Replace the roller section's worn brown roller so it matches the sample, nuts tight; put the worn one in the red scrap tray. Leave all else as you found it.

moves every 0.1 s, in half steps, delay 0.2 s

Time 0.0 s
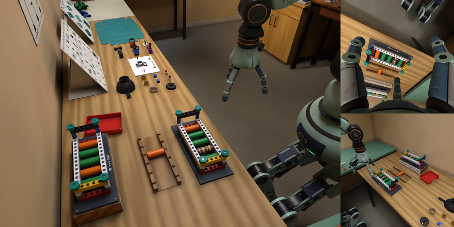C539 R555613423501600500526500403142t500418647i571541647m429541647e631510422

hold
B500499500
B501496500
B502492500
B503488500
B504484500
B505480500
B505476500
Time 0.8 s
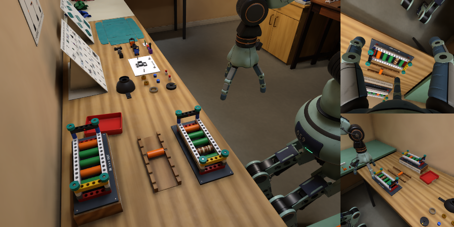C539 R554613425501600500526500403142t500418647i571541647m429541647e630510425

B506473499
B507471499
B508469500
B508467500
B508464500
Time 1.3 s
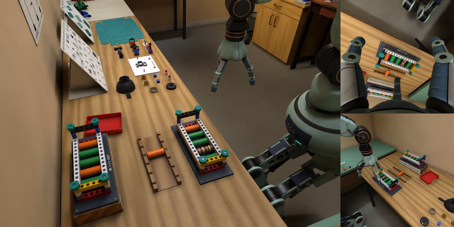C539 R548613438501600500526500403142t500418647i571541647m429541647e624510437

B508463499
B509462499
B509462500
B509462500
B509463500
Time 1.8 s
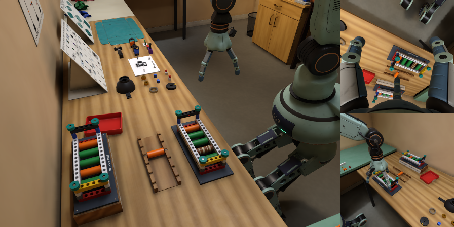C539 R538613456501600500526500403142t500418647i571541647m429541647e614510455

B508464499
B508465499
B508466500
B508468500
B507471500
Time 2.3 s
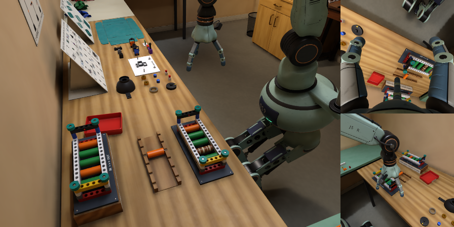C539 R529613474501600500526500403142t500418647i571541647m429541647e605510473

B506474500
B505477500
B504480499
B504484499
B503488500
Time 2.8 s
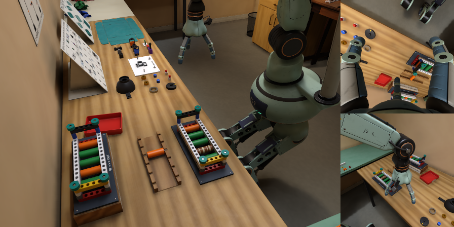C539 R521613488501600500526500403142t500418647i571541647m429541647e597510487

B502492500
hold
hold
hold
hold
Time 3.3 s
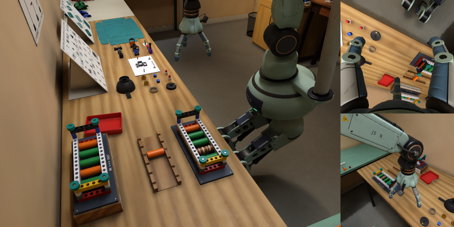C539 R518613494501600500526500403142t500418647i571541647m429541647e594510492

hold
R499492495500512500500t500507500i494497500m506497500
R497486485500528500500t500512500i490494500m510494500
R495488469500554500500t500511500i490494500m510494500
R490494457500578500500t500509499i491495499m509495499
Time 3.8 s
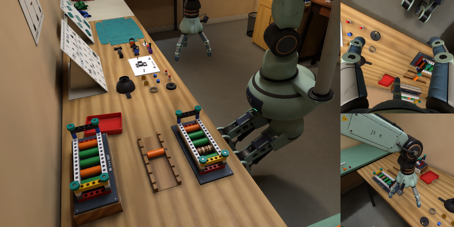C539 R518612493501600500522500403142t500419647i570540647m430540647e595510492

R487500451500592500500t500506500i491495500m509495500
R489506447497598501500t500505500i490495500m510495500
R490510446497598501500t500506500i490494500m510494500
R489512447498598499500t500507500i490494500m510494500
R488514449498598499500t500508500i490494500m510494500
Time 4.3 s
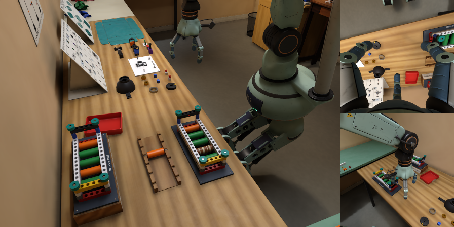C539 R516611482500600500452500412111t500434647i554531647m446531647e592510492

R488516449499598502500t500508500i490494500m510494500
R489516447499600502500t500508500i490494500m510494500
R490516446497598501500t500508500i490494500m510494500
R489518447497598501500t500508500i489494500m511494500
R489520447498598499500t500511500i489494500m511494500
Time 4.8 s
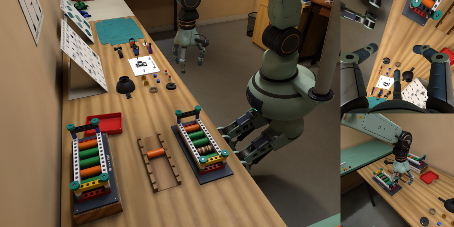C539 R513615468500600501401500486080t500446647i539523647m461523647e586512490

R489520447498598499500t500512500i495497500m505497500
R489522450499598502500t500512500i495497500m505497500
R490524448499598502500t500512500
R489524447497596501500t500502499i494497498m506497498
R489526447497598501500t500507498i489493496m511493496
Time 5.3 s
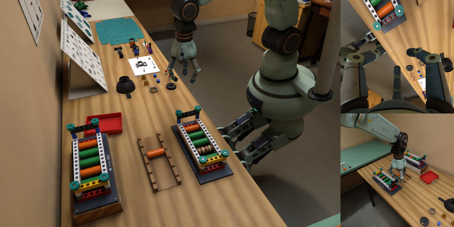C539 R509620453500600501429500570052t500461647i528516647m472516647e578516485

R489528450500596500500t500503499i497498499m503498499
R489530450500596500500t500510498i493496497m507496497
R489532450497594501500t500501501i506504502m494504502
R491536456497586501500
R491536463499572502500
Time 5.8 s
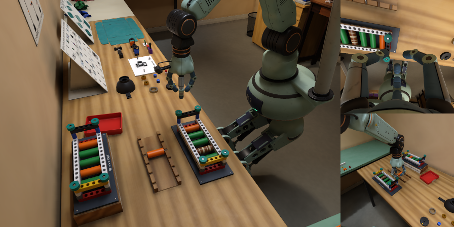C539 R506627439500600501511499599033t500471645i520511645m480511645e570521477

R494534474500550500500
R497526485500526500500
R499514495499510502500
hold
hold
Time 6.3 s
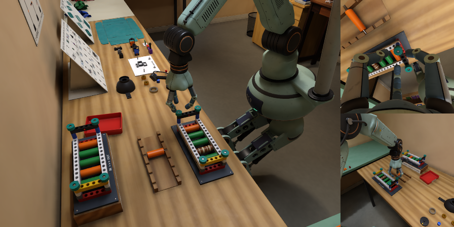C539 R504636431500600501563499577042t500471646i525515646m475515646e563526471

hold
hold
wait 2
R498508503499500497500t500502499i497498499m503498499
R497516505t500507498i491495497m509495497
R497522505t500503499i496498499m504498499
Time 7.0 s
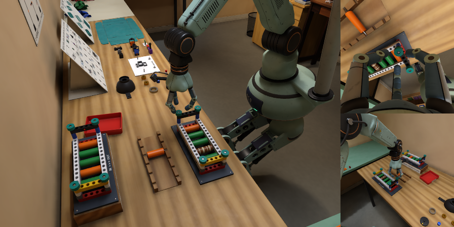C539 R504637431500600500564500577042t500471646i525515646m475515646e563526471

R501524503t500508498i491494497m509494497
R502522501t500497502i505502502m495502502
R500516500
R498510499
Ri503502501m497502501
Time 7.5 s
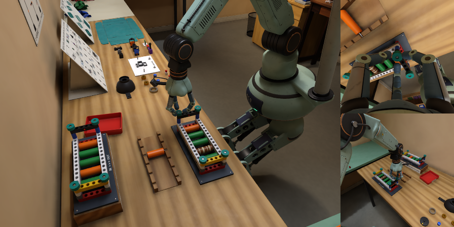C539 R504643431501600500564499577029t500476646i519511645m481511645e561528470

R500502500t500499500
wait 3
Rt500505500i496498500m504498500
R500500500500496500500
R500500500500494500500t500505500i496498500m504498500
R500500500500492500500t500505500i496498500m504498500
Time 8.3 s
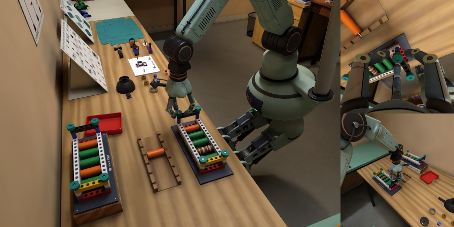C539 R504644431501600500564500577036t500474647i523513647m477513647e560529470

R500500500500486500500t500505500i496498500m504498500
R500500500500472500500t500505500i496498500m504498500
R500500500500438500500t500505500i496498500m504498500
R500500500500404500500t500501500i496497500m504498500
R502500501500390500500t500500499i498499500m501500500
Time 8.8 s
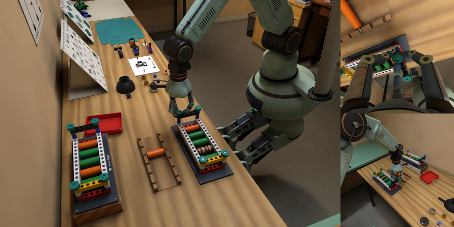C539 R504644431501600500547500588023t500481647i517510647m483510647e560529470

R500500500500386500500t500507497i493495496m509497496
R498500499500386500500t500514494i486489491m516494491
R500500500500386500500t500519491i481485487m521489487
R500498500500386500500i483485488m520489488
R500498500498386499500t500516492i483484488m519489489
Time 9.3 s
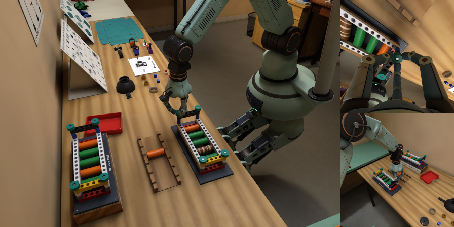C539 R504644431501600501448500586019t500483647i514511646m485509646e560529470

R500498500498384499500m518489489
R500498500499384502500
R501498498499384502500
R501498498500386500500
R501498498500388500500
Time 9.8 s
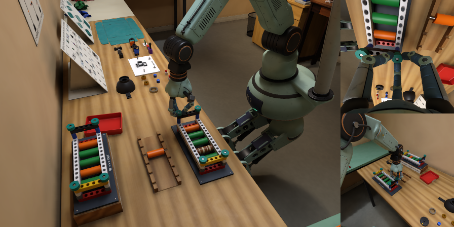C539 R504644432500600500400500494018t500483646i514511646m486509646e560529470

R501498498500386500500
R501498498500386500500i484483488
R501498498500386500500
R500498500500384500500
R502498501500386500500
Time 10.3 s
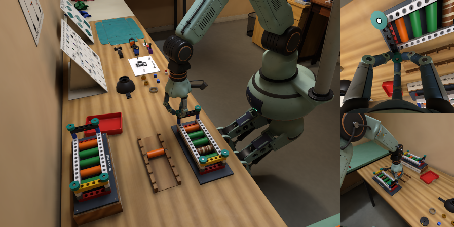C539 R504644431501600500457500410018t500483647i514510646m485509646e560529470

R502498501500386500500
R502498501500384500500
R502498501500388500500
R502498501500386500500
R500498500500386500500
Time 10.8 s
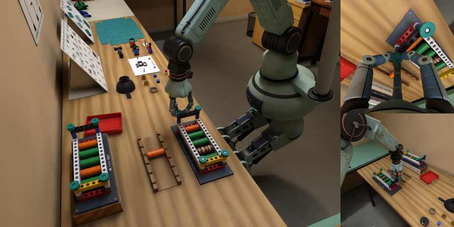C539 R504643431501600500559500420018t500483647i514510646m486509646e560529470

R500498500500384500500i484483488m517489490
R500498500500384500500
R499498502498394499500
R499498502498434499500
R500498500499476502500
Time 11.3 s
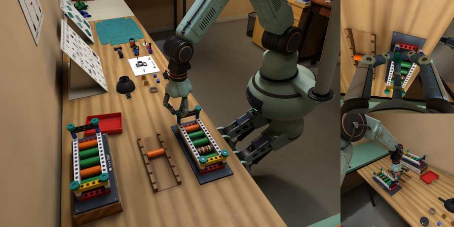C539 R504643431501600501599499514018t500482647i515510646m486509646e560529470

hold
Rt500515493i487484490m513490492
Rt500509496i491491495m508494496
R499498502500502500500t500503499i497496499m503498499
R499498502500506500500t500499500i501500500m499500500
R500500500501514498500t500497500i502501500m498501500
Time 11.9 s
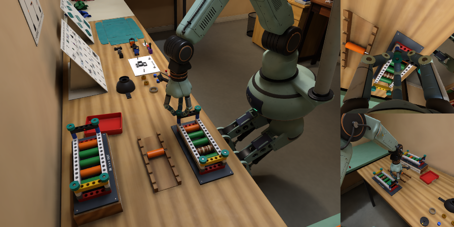C539 R504643431500600500594500533019t500482647i515510646m486509646e561529470

R498500499501528498500t500495499i504502499m496502499
R498500499500564500500t500494499i506503499m494503499
R500500500500598500500i505502500m493503500
R502500501500612500500t500498500i503501500m496501500
R500500500500614500500m499500501
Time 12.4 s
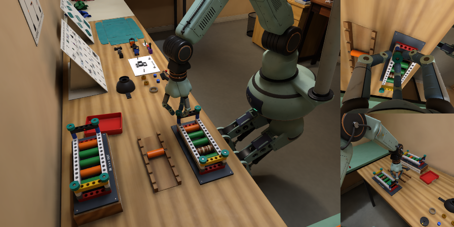C539 R504643431501600500600499507028t500477646i519512646m482511646e560529470

R500500500500616500500
R500500500500616500500
R500500500501616498500
R500500500501612498500
R500500500500614500500
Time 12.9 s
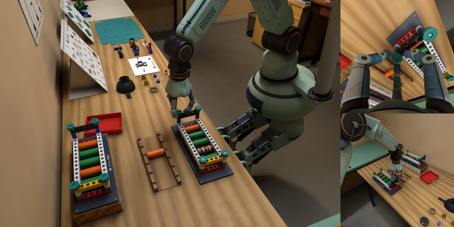C539 R504643431500600500553500415034t500475646i522513646m478512647e561529470

R500500500500614500500
R500500500500614500500
R500500500500614500500
R500500500500612500500
R500500500500614500500
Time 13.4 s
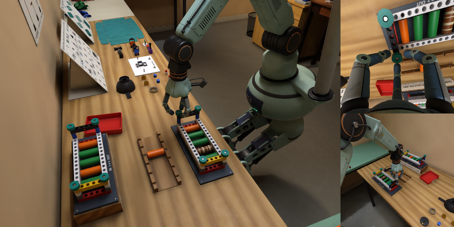C539 R504643431501600500450500414034t500475646i522513646m478512647e560529470

R500500500500614500500
R500500500500612500500
R500500500500614500500
R500500500500614500500
R500500500500616500500
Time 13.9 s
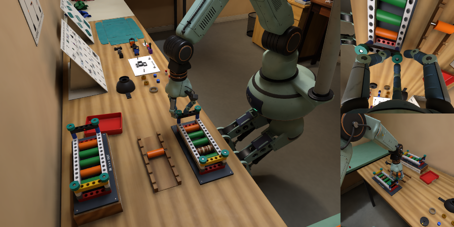C539 R504643431500600500400500503034t500475646i522513646m478512647e561529470

R500500500500614500500
R500500500500614500500
R500500500500614500500
R500500500500616500500
R500500500500614500500
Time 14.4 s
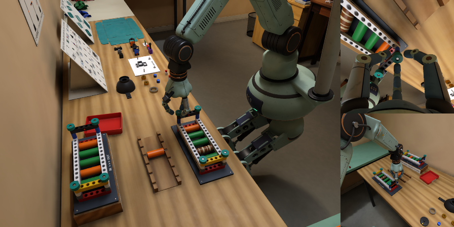C539 R504643431501600500456500590034t500475646i522513646m478512647e560529470

R500500500500614500500
R500500500500606500500
R500500500500566500500
hold
hold
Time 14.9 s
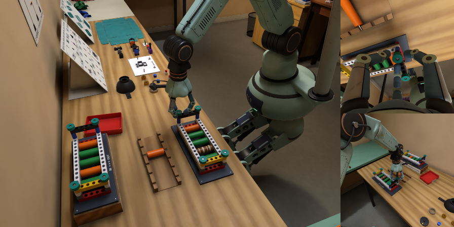C539 R504643431501600500557500582034t500475646i522513646m478512647e560529470

hold
R502500501500498500500t500504500i497498500m505497500
R500500500500496500500
R500500500500494500500t500504500i497498500
R500500500500492500500t500504500i496498500m505497499
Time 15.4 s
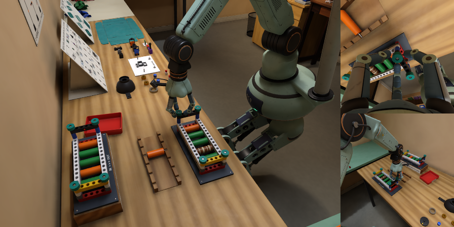C539 R504643431501600500564500577030t500477646i521512646m480511647e561529470

R500500500500484500500t500504501m505497500
R500500500500472500500t500504500i496498500m501500500
R500500500500440500500t500499500i499499500
R499500502500406500500t500506497i493495497m509496496
R499500502500388500500t500511494i487491492m517492491
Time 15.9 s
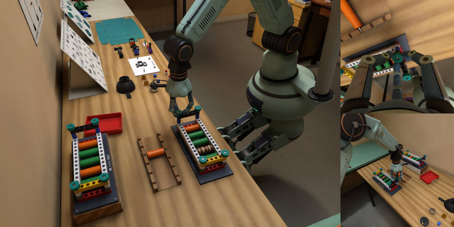C539 R504643431501600500548500588022t500481647i517511647m483509647e560529470

R500500500500386500500t500517492i481487488m522488487
R500500500500388500500i483488489
R500498500499384502500m519489488
R500498500500384500500i483487489
R500500500500384500500m519488488
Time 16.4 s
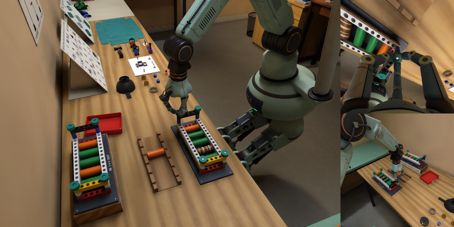C539 R504643432501600501449500586018t500482646i515510646m486508646e560529470

R500500500498386499500
R500498500498386499500
R500498500500386500500
R500500500500386500500
R500498500500384500500
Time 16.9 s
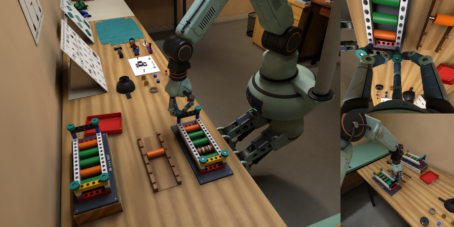C539 R504643432501600500400501495018t500482646i515510646m486508646e560529470

R500498500500384500500
R500500500500386500500
R502498501500384500500i484486489m518488488
R502498501500386500500
R502500501500386500500
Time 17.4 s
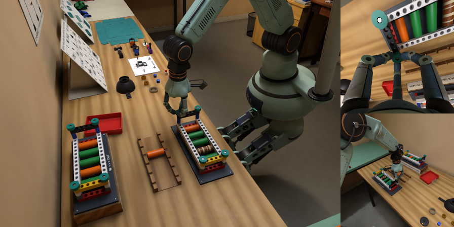C539 R504643431501600500457501410018t500483646i515510646m486509646e560529470

R502500501500386500500
R502498501500386500500
R502498501500386500500
R502500501500386500500
R499498502500388500500
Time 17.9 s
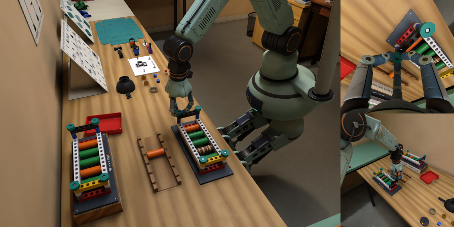C539 R504643431501600500560500420018t500482646i515510646m486508646e560529470

R499498502500386500500
R499500502500384500500
R499500502500394500500i485485489m518487488
R499498502500434500500
R499498502500476500500
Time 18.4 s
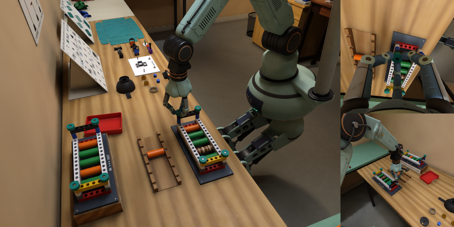C539 R504643431501600501599499514018t500482646i515510646m486508646e560529470

hold
hold
Rt500512495i488490493m514491492
R497500501499506502500t500504498i496496498m505497498
R497500501499516502500t500499500i501500500m499500500
R499500502500530500500t500497500i503501500m497501500
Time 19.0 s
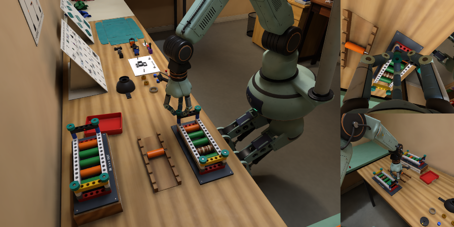C539 R504643431501600501594499533018t500482646i515509646m486508646e560529470

R500500500501564498500t500495500i504502500m496502500
R500500500500598500500t500494500i506503500m494503500
R498500499500612500500i504502501m494503500
R500500500500616500500t500498500m497502500
R500500500500616500500
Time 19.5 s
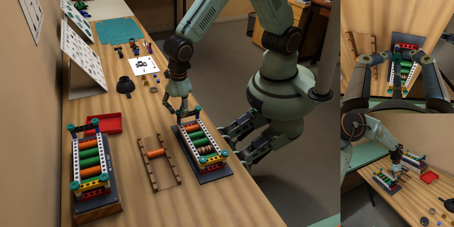C539 R504643431501600500599499487028t500477646i519511646m481511647e561529470

R500500500500614500500
R500500500501614498500
R500500500501616498500
R500500500500614500500
R500500500500616500500
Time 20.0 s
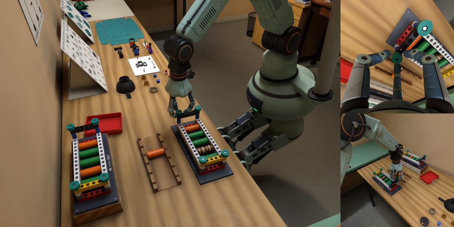C539 R504643431501600500534500406034t500475647i522513647m478513647e561529470

R500500500500614500500
R500500500500614500500
R500500500500614500500
R500500500500612500500
R500500500500614500500
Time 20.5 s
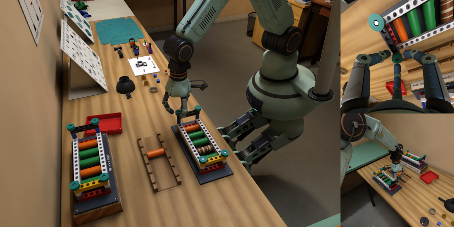C539 R504643431501600500433501426034t500475647i522513647m478513647e561529470

R500500500500616500500
R499500502500616500500
R499500502500614500500
R500500500500616500500
R500500500500614500500
